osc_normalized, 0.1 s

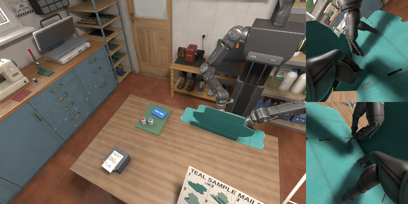R 453 -103 868, -6 -3 -100, 88 47 -6, 81, tips 13 -10 103, 18 89 104, 3 90 105, -11 90 102, -24 88 86. L 495 1 898, 9 2 -100, -26 96 0, 0, tips 13 -37 102, 15 -47 105, 3 -46 104, -11 -45 102, -23 -44 91. Base. Camera 1258 -70 1832, -55 -43 -71, -53 84 -9

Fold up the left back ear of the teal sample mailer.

[-0.002, -0.001, 0.001, 0.000, 0.000, 0.000, -1.00, 0.000, 0.000, 0.000, 0.000, 0.000, 0.000, 0.000, 0.000, 0.000, 0.000, 0.000, 0.000, 0.000, 0.000, 0.000, -0.005, -0.002, -0.037, -0.005, -0.012, 0.018, 1.00, 0.000, 0.012, 0.000, 0.000, 0.000, 0.000, 0.000, 0.000, 0.000, 0.000, 0.000, 0.000, 0.000, 0.000, 0.000, 0.000, 0.000, 0.000]
